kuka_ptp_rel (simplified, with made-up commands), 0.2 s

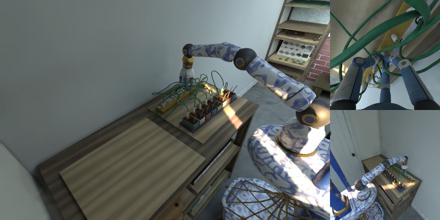R joints 3 62 0 42 0 73 -3, 708 -35 916, 5 -1 -100, 100 1 5, 0, tips 0 -13 146, 5 3 147, -3 5 148. Torso joints 521. Base. Camera 99 766 1537, 55 -55 -63, -72 -69 -3

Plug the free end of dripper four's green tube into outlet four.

PTP_REL {A1 -0.05, A2 0.10, A3 0.00, A4 0.22, A5 0.00, A6 -0.29, A7 0.05}
GRIP(3.3)
